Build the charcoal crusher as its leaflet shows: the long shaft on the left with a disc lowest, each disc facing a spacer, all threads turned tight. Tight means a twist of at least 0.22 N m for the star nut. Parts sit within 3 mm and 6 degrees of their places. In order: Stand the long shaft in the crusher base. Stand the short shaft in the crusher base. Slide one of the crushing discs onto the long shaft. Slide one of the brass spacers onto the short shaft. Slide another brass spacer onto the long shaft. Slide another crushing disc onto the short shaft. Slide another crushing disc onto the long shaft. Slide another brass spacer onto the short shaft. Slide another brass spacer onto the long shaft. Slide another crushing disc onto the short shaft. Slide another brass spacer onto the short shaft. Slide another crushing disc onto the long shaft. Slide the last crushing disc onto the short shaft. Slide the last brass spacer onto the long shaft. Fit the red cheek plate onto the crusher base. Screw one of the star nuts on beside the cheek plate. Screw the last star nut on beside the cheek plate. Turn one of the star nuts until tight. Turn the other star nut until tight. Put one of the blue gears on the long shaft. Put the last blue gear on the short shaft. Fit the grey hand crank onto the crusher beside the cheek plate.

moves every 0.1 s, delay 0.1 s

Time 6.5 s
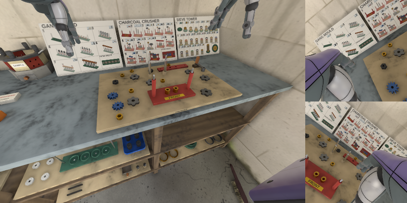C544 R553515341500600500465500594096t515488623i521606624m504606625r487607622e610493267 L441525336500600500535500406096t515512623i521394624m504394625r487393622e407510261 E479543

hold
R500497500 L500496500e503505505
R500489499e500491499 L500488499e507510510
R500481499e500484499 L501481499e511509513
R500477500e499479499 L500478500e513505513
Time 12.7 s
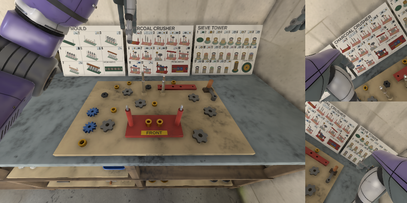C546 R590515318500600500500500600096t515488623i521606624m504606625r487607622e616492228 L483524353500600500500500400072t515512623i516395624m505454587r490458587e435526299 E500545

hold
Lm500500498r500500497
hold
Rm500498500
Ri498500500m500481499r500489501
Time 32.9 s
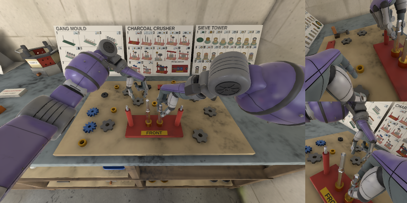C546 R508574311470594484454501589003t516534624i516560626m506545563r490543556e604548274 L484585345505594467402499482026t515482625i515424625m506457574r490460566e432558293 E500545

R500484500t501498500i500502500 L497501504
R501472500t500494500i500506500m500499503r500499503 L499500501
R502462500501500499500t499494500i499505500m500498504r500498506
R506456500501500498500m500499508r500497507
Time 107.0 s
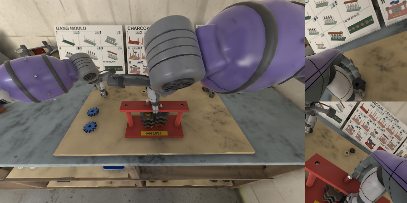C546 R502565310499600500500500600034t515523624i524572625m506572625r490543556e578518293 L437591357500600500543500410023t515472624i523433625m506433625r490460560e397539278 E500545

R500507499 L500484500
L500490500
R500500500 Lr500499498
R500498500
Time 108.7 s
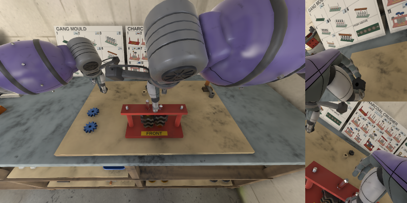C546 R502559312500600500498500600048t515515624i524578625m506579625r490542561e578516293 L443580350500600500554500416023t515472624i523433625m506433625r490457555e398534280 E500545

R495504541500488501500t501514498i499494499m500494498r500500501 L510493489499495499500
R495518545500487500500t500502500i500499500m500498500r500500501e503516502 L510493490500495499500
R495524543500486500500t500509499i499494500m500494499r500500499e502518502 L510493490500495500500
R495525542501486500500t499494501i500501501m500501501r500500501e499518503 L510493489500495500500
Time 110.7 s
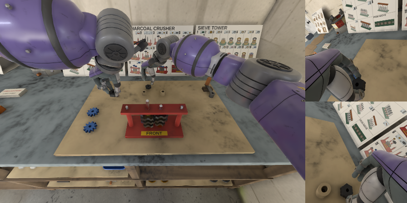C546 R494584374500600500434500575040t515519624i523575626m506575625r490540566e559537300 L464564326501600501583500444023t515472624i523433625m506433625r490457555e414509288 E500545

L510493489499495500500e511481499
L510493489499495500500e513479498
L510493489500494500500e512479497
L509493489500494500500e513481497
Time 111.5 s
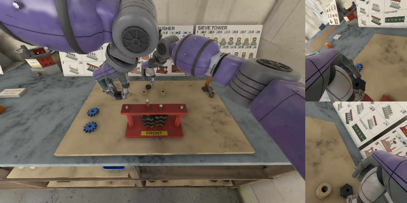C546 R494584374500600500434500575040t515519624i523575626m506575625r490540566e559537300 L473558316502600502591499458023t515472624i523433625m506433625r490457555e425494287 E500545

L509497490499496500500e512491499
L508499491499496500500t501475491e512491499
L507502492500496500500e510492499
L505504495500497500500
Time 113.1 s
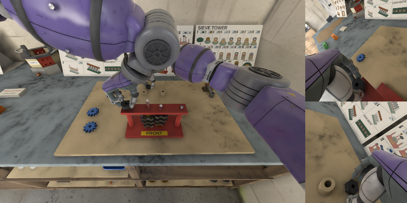C546 R494592374500600500433500574037t515520624i523573626m506573625r490540566e557541299 L479563310501600500595499468023t514472624i523433625m506433625r490457555e433493289 E500545

Rt501505499i500497499m500498499
R501502500t502512497i499495498m500496498r500500498
Rt503523492i499490496m500491495r500500497
Rt503526491i498486496m499488496
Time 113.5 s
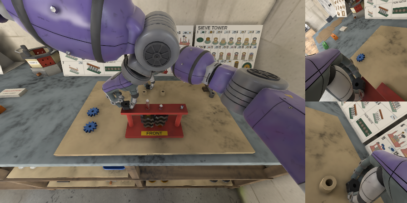C546 R495594375500600500433500574025t515527624i523567625m506568625r490540565e557542299 L479563310501600500595500468023t514472624i523433625m506433625r490457555e433493289 E500545

Rm499488496r500500497
R500499499i498486496m499488496r500500497
R500492500t502515496i498487497m500496499
R500484500r500500497
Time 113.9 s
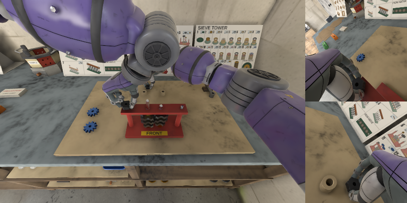C546 R495593374500600500433500574019t514531623i524567625m505563623r490541561e557542299 L478563310500600500595500468023t514472624i523433625m506433625r490457555e433493289 E500545

R500481500i498488497
R500483500r500501497
R500489500
hold
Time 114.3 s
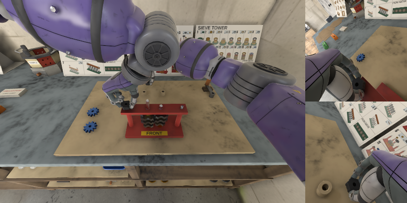C546 R495586374500600500433500574020t514530624i524567626m505564624r490541558e558539299 L478563310500600500595500468023t514472624i523433625m506433625r490457555e433493289 E500545

Rt504516495r500501499
hold
R501499499500499500500
R504492491500495500500
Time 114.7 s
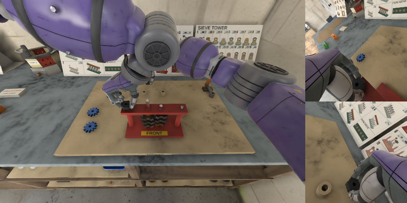C546 R495586374500600500433500574020t514530624i524567626m505563624r490542557e558538299 L478563310500600500595500468023t514472624i523433625m506433625r490457555e433493289 E500545

R509484481500491500500e524492497
R516479471499487501500e536490493
R519479463499484501500t503518494i498486496r500501499
R521479458499482501500t503521493i498485495m501494498 Lt505475491
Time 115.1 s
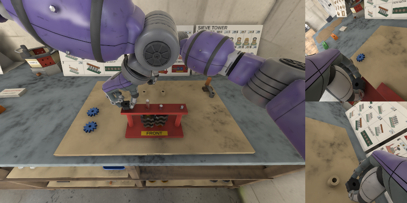C546 R499579365499600500422500563020t514530624i524567626m505563624r490542556e568535298 L479563310501600500595500468023t514472624i523433625m506433625r490457555e433493289 E500545

R522479456498482501500t504524491i498483494m501493497
R521480457498482500500
R521480458498482500500t504526491i497482494m500491497
R521479457498482501500t505525491e528494484
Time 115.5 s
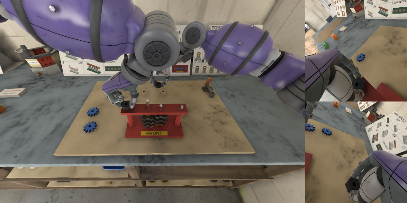C546 R508570346499600499408500540019t514531623i525566625m506563624r490543556e584534291 L478563310501600500595500468023t515472624i523433625m506433625r490457555e433493289 E500545

R521480457498482501500
R521480457498482500500
R522481457498481500500
R522482457498482500500t505524491m499492497
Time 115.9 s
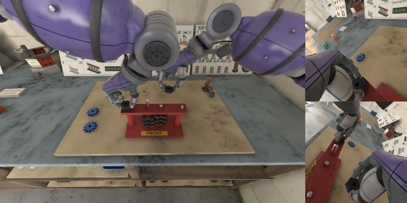C546 R517561327499600497401500514019t514530624i524566625m506563624r490543556e596533284 L478563310501600500595500468023t515472624i523433625m506433625r490457555e433493289 E500545

R520487458498483500500e519496483
R515498468498486500500
R510507481498491500500t504523492i497483495m500493498
R505507492498496500500
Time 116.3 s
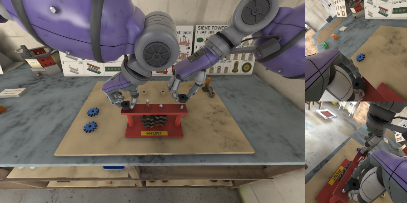C546 R524558312500600496400499492019t514530624i524566625m506562624r490543556e604532277 L478564310501600500595500468023t515471624i523433625m506433625r490457555e433493289 E500545

R501503498499498500500
hold
Rt504521493m500494498
Ri498484495
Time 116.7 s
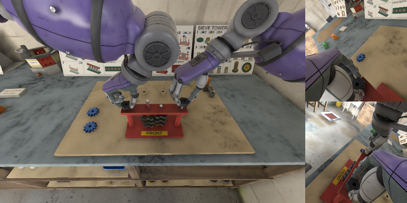C546 R525559311500600495401499489019t514530624i524566626m506563625r490543556e604533276 L479564310501600500595500468023t515472624i523433625m506433625r490457555e433493289 E500545

R500504501503500500500t504520494m500495498
R499507502505500500500t504519494
R499505501504500500500
R500502500i497485495m501496498
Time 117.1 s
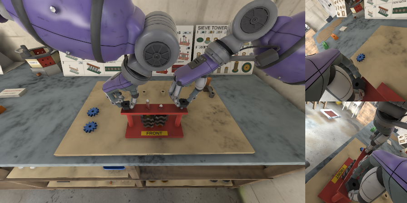C546 R525561311500600499401500489019t514530624i524566626m506563625r490543556e605534276 L478564310500600500595500468023t515471624i523433625m506433625r490457555e433493289 E500545

R501505500t504518494
R501508500
R500506500t503516495i498486496m500497499
Rt503514496i498487496m500498499
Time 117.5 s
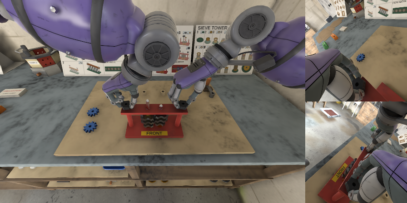C546 R525563311500600500401500489019t515530624i524566626m506563624r490543556e605535275 L478564310500600500595500468023t515471624i523433625m506433625r490457555e433493289 E500545

Rt503517495i498486496m500497499
Rt504520494i497485495m500496499
R500501500500504500500t503515496i498487496m500498500 L501500500500504500500
R501501500500523499500t503518495i498486496m500497499 L501500500500522500500
R502501501500544499500t504520493i498485495m500496498 L501500500500540500500e477497491
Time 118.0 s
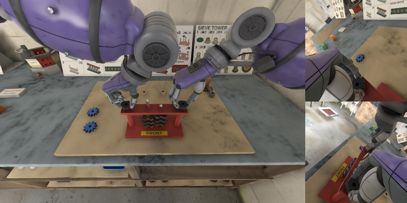C546 R525564311500600499400500496020t514529624i524566626m506563625r490543556e605535275 L478564310500600500592500462023t516471624i523433625m506433625r490457555e433493289 E500545

R503501500501553500500t505522493i497484495m500495498 L501500500500548500500
R503501500501554500500t505521493 L501500500500550500500
R503501500500553500500 L501500500500550500500e453518485
R503501500500553500500e492488510 L501500500500549499500
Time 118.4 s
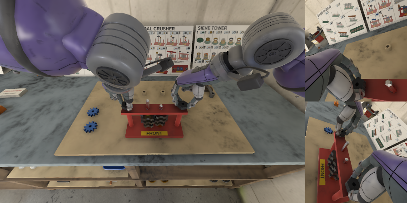C546 R525564311501600499425501566019t515530624i524566626m506563624r490543556e611532268 L478564310500600500546500411023t517471624i523432625m506433625r490457555e420494285 E500545

R502501500501554500500 L501500500500549499500t501475491m499512496
R502501500501555500500 L501500500500550500500
R502500500500555500500e463486537 L501500500500550500500
R502500500500553499500t502521493m500497499e457472535 L500500500500549499500
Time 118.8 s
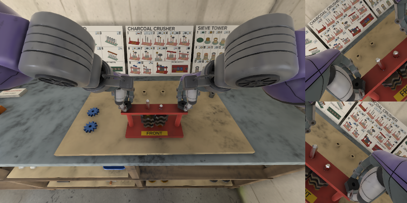C546 R526564310499600500495500600019t516529624i524566626m506562624r490543556e604527276 L479564310499600500473499404023t515471624i523433625m505433625r490457555e400504275 E500545

R502501500500552499500 L500500500500548499500
R502500499500550499500e458454518 L500500500500545500500
R502500499499549499500t503521493i497486495m500499499e458439508 L501500500500544500500
R502500499499549498500e458447503 L500500500500544499500e500520508
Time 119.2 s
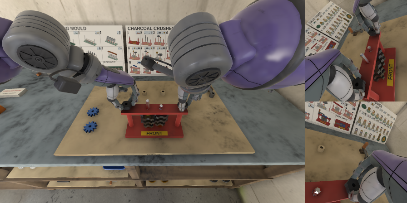C546 R525564310499600500565501576019t514528624i524564625m506561624r490543556e587514288 L479564310500600500418499443023t515471624i523433625m505433625r490457555e390511267 E500545

R502500499499545499500t503515496i498491497m500499500e462459499 L500500500500546500500
R501501501499527499500t501505499i500498499m500499500e475476498 L500500500501547500500
R500502502499510499500t501500500i501501500m500501500e488487498 L501500500501549500500
R500502502499499500500t501499500i500502500m500502500 L501500500500550501500
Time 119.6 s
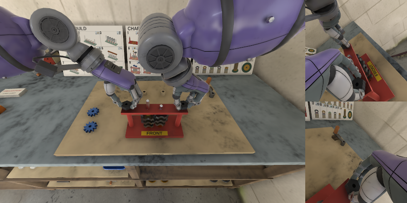C546 R525564310500600500594500534021t512527624i524564625m506561624r490543556e572496289 L478564310501600500400501508023t516471624i523432625m505433625r490457555e393519273 E500545

R500501502500489500500t502499500i500503500m500503500e503493495 L501500500500552501500
R500501502500470500500t502499500i500503501m500504501 L501500500500552500500
R500501501499453500500t503496500i500506500m500509501r500499502 L501500500500551500500t500475491e539502528
R500500500499447500500t503493500i500507500m501512501r500498506 L501500500501550501500
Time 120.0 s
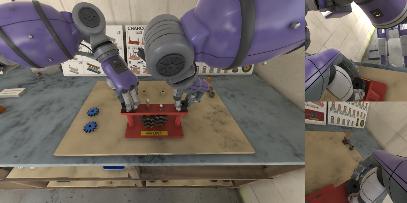C546 R525564310500600500579500561027t513524624i524568626m506565624r490543556e574493286 L479563310501600500434501576023t516471624i523433625m505433625r490457555e406522286 E500545

R500500499499446500500t502493500m501511501r500497507 L501500499501546501500t500482494i499510497m501508497
R500500499499444501500t501496499m500505500r500498506 L501501499501530501500t500495499i500503499m500503499e524497512
R500500499500444501500t499500500m499500500r500499505 Lt500501500i500499500m500499500
R500500499500446500500t499502500m500498500 L501501499501499501500i500498500m499498500
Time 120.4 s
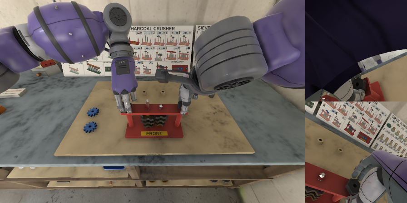C546 R525565310500600499509501600043t516517624i524574625m506576625r490540563e593499278 L479564310501600500482501598025t516473624i524432625m506433625r490457555e419523293 E500545

R500500500500448500500 L500501500500491501500t499501500i500498500m500497500
R501500500500451501500e527520474 L500501500500477501500t499501499i500497500m500497500
R501500500500453501500 L500501500500463501500t499506500i500494500m500494500r500501502
R500499500499456501500 L499500500500458500500t500507500i500496500m500496500r500501505e468498481
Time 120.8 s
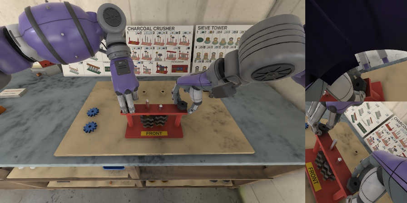C546 R525565310501600500438501578040t515519624i524574625m507574625r490540566e609509265 L479564310500600500459500591031t515476624i524429625m505430625r490457555e416522292 E500545

R499499501499458501500e504517502 L498500500500457500500t500506500m501497500r500501505
R499500502500457501500e498526512 L499500500500456500500t500503500r500501505
R500501501500452500500e492532521 L500500500500452500500t500500501r500501505
R500500500500448500500 L499499501500448500500r500501505
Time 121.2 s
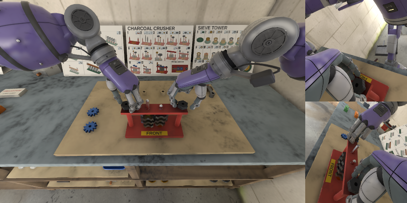C546 R525564310501600500403501525040t515519624i524574625m507574625r490540566e611517266 L479564310500600500412500547041t515483624i524426625m506426625r490459561e402521283 E500545

R500500500500448500500 L499500500500448499500t500498500
R500500500500449500500 L500500500501450499500e480484473
R500500500500452500500 L500499500501453500500
R500500500500454500500e468500528 L500499500500455499500e494481486
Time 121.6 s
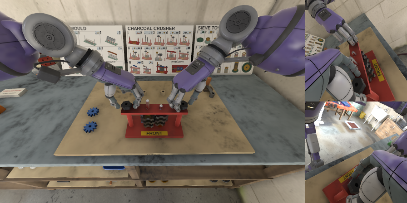C546 R525564310500600500413500451040t515519624i524574625m507574625r490540566e603524278 L479564310500600500404500474040t515481624i524426625m506426625r490460566e391517271 E500545

R500501500500455499500t500503500i500497500m500497500 L500500499500456499500
R500501500500457499500t500505500i500495500m500495500 L500500499500456500500e505494505
R500500500500457499500m500495500 L500500500500456500500e512503516
R500500501501467499500t500504500i500495500m500495500 L501500501500452499500
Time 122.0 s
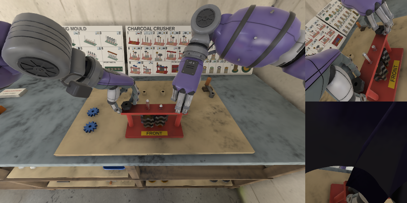C546 R525564310499600499462499408033t515522624i524570625m507571625r490540566e589525289 L479564310500600500440500420039t515481624i524426625m506426625r490460566e391512268 E500545

R500500501501485499500t500501500i499500500m500499500 L501500501500448499500
Rt500508498i499497499m499497498r500500499 L501499501500446500500
Rt501517496i499494498m499493497r500500497 L501500501499445501500e552475532
Rt501517495i499493498m500492497 L500500500499444501500e554475527
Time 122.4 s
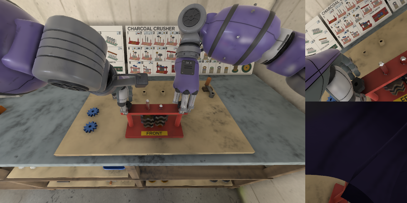C546 R525564310500600500482500402029t516524624i523567625m506569625r490540565e582525292 L479564310501600500513500401039t515481624i524426625m506426625r490460566e403508280 E500545

Rt500513497i500496499m500493498r500500497 L500500500500445501500i500499500e553475519
Rt500514496i499496499m500492497r500500497 L500500499500445501500t500496500i500504500m500505500e550473511
Rt500517495i499495499m500491497 L500499499499446501500e545477506
Rt501519495i499494499m500490497r500500497 L501499500499459501500t500496500e532485503
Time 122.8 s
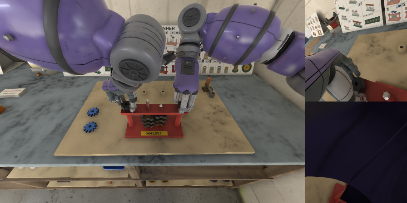C546 R525564310500600500482500402026t516526624i523565624m506569625r490540561e582525292 L479564310501600500582499442036t515479624i524428625m506428625r490460566e425497289 E500545

Rt501520494i499493498r500501497 L501500500500481501500t500496500i500504500m500504500
L500500499500496500500t500496500m500500501
Ri499492498m500488496r500501498 Lt500498499i500501500m500502499
Rt499512497i500497499m500492498r500501498 Lt501490498i499504499m500506498r500500498
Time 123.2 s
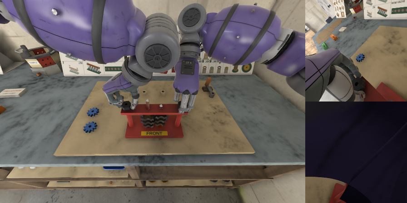C546 R525564310500600500482500402025t516526624i523565624m506568625r490541558e583525292 L479564310500600500594500467029t515474624i524431625m506430626r490460566e434493289 E500545

R500500499500514500500m500493498e511497494 L500500499500515500500t501482495i499508498m500510496r500500497
R500500499500537500500t499511498i500497500r500501499 L500500500500537500500t502478493i498511497m499512495
R500500500501550500500t501510498i500498500m500494498r500502499 L500500500500550500500t501481493m499511496r500500497e466499487
R500500500500555500500t502512497m500493498 L500500500500555500500t501481494i499512497m499512496r500500497
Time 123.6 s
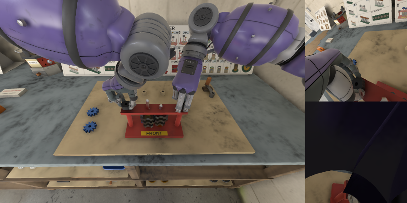C546 R525564310500600500449500414025t513526624i524565625m506568625r490542556e588524289 L479564310500600500576500435023t516471623i523431625m506432624r490460563e429493288 E500545

R500500500500556500500i499497499e539496468 L500500499500556500500t500483495m500511497e447519483
R500500501500556500500 L500500500500556499500i499511498r500500497
R500500501501555500500t503509498i499496499 L500500500500555499500t500485495i499509498m501509497
R501500501501555500500e525491467 L500500499500554500500t499487496i499507498m501508497r500499497
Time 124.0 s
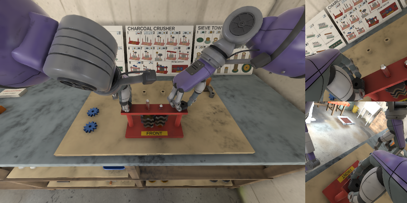C546 R525564310501600499402501480025t514527624i524566625m506568625r490544555e604524276 L479564310501600499503499400023t516471624i524433625m506433625r490460559e408500280 E500545

R501500501501545501500 L500500500501544500500t499491498i499505499m500506498
R501500502501529501500 L500499500501530500500t499493498i499504499m500505498
R501500502501518500500 L500500500500518500500r500499499
R501500502501516500500 L500500501500515500500t499493498
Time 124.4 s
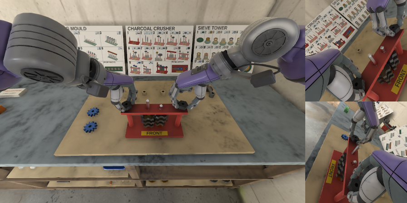C546 R525564310500600499407500536025t516527624i524566625m506568625r490544555e612521266 L479564310500600501449500414024t516472624i524432625m506433625r490459557e393509270 E500545

R501500502501515500500t500508498m500494498e501493496 L500500501500514500500t499494498i499503499m500503499r500499499
R502500502500515499500 L500500501499514500500t498491498i499504499m500504499
R502500502500514499500m500495498 L500500501499515500500t498490497e497500496
R501500502501516499500 L500500501500517500500t498489497i500504499m500505499
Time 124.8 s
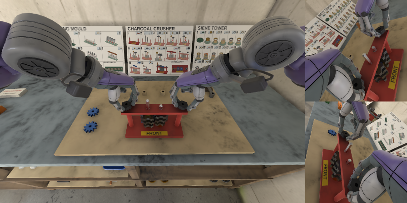C546 R525564310499600499417500556025t516527624i524566625m506568625r490544555e613518265 L479564310500600500431500428023t516472624i523433625m506434625r490457556e391511268 E500545

R502500502500527499500 L500500501500526500500
R502500502500537499500 L499500501499536500500
R502500502500543499500 L500500502500542500500t498491498i500502500m500504499e505509510
R502500502501547499500i498494498 L501500502500547500500t497492498
